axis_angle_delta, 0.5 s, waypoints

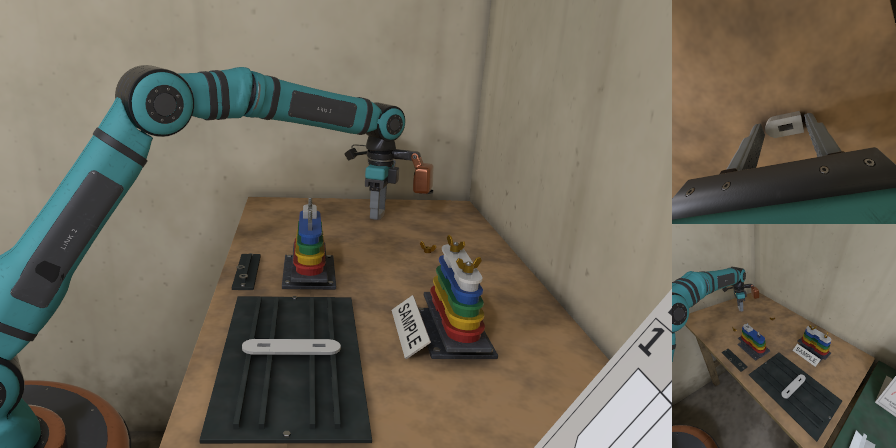R 716 619 18, 0 0 -100, 15 99 0, 58. Camera 830 -779 465, -15 93 -33, 99 17 3

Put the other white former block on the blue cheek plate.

position: -0.1 0.0 -0.4; rotation: -0.27 -0.96 0.00 0.5; gripper: 4.0
